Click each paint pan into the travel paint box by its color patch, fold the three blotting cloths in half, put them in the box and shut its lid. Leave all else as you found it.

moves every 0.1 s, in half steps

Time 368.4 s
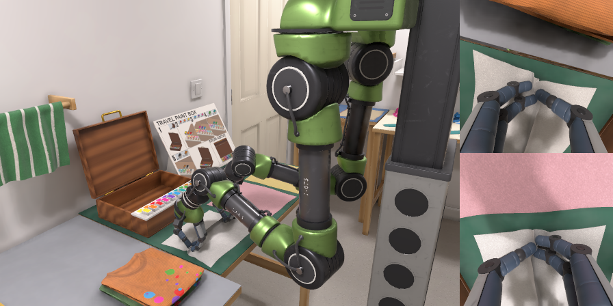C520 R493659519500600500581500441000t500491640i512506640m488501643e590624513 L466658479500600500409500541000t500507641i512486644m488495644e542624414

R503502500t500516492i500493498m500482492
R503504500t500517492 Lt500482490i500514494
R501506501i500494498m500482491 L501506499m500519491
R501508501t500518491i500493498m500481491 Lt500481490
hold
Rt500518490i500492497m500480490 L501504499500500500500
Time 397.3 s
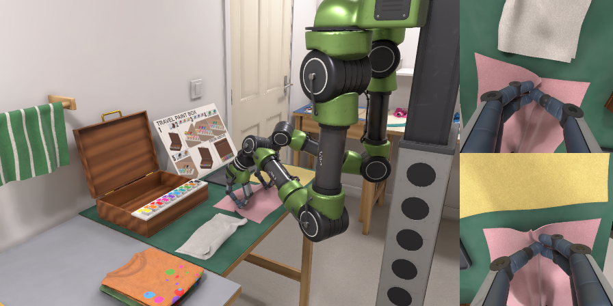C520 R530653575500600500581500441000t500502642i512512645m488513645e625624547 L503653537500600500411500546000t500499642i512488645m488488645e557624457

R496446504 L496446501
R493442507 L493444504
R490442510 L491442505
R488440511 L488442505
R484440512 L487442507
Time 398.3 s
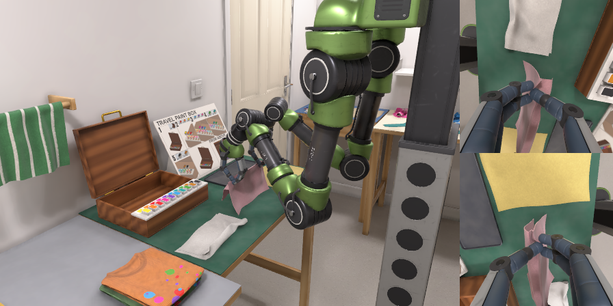C520 R524632579500600500581500441000t500502642i512512645m488513645e607624551 L498632540500600500411500546000t500499642i512488645m488488645e549623470

R474462519 L475460515
R474466519 L475466515
R475472517 L477472513
R480478516 L480478511
R485486511 L486484508
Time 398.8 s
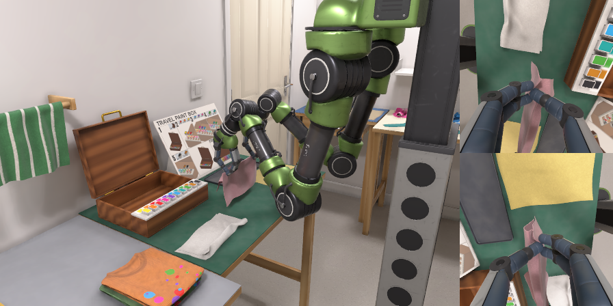C520 R518624583500600500581500441000t500502642i512512645m488513645e598622554 L492625544500600500411500546000t500499642i512488645m488488645e544621478

R494492505
hold
hold
hold
hold
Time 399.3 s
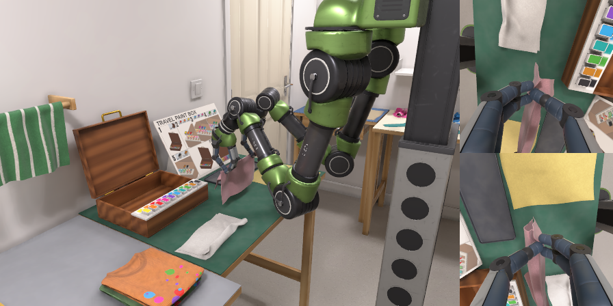C520 R517623584500600500581500441000t500502642i512512645m488513645e596622555 L491623545500600500411500546000t500499642i512488645m488488645e543620479

hold
hold
hold
hold
hold
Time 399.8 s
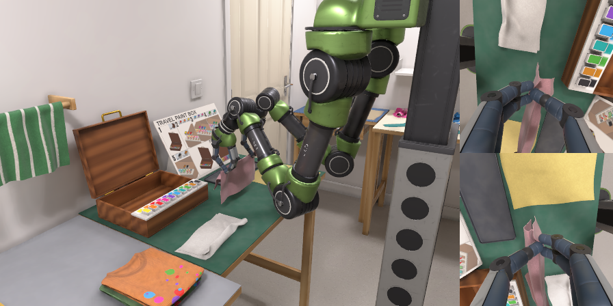C520 R517623584500600500581500441000t500502642i512512645m488513645e596622555 L491623545500600500411500546000t500499642i512488645m488488645e543620479

hold
hold
hold
hold
hold
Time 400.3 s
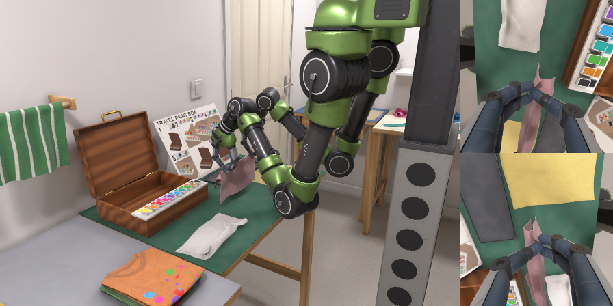C520 R517623584500600500581500441000t500502642i512512645m488513645e596622555 L491623545500600500411500546000t500499642i512488645m488488645e543620479

hold
hold
hold
hold
hold
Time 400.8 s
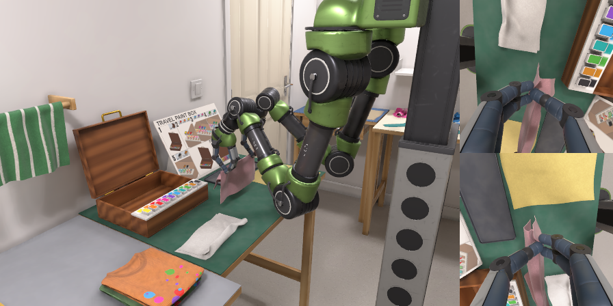C520 R517623584500600500581500441000t500502642i512512645m488513645e596622555 L491623545500600500411500546000t500499642i512488645m488488645e543620479

hold
hold
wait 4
R501510499 L504510496
R503520497 L507520496
R509534495501502499500 L514532492
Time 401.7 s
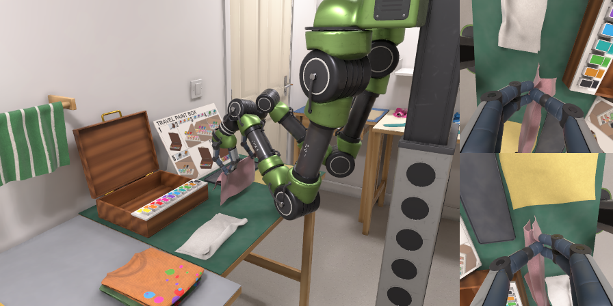C520 R517625583500600500581500441000t500502642i512512645m488513645e597622554 L491625545500600500411500546000t500499642i512488645m488488645e544621478

R516540491 L519540488
R526546484 L526546481
R532546479500500500500 L532548479
R539548475 L536548475
R542548475 L542546472
